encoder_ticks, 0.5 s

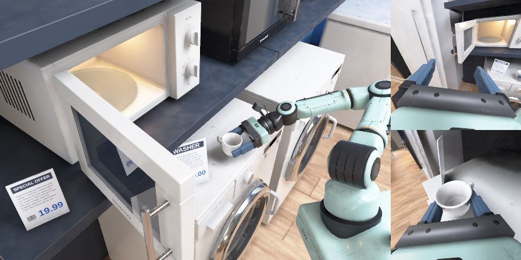R joints -38 -74 -89 131 -16 22 92, 233 -427 914, 91 25 -34, 27 -96 0, 63. L joints 9 -63 -10 135 46 49 90, 186 226 1296, 89 -43 -13, -45 -85 -27, 94. Torso joints 336. Camera 480 364 1692, -12 -75 -65, -99 15 1
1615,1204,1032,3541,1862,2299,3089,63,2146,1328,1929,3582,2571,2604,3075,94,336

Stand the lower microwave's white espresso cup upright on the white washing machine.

1580,1167,969,3508,1838,2289,3048,53,2146,1328,1929,3582,2571,2604,3075,94,336
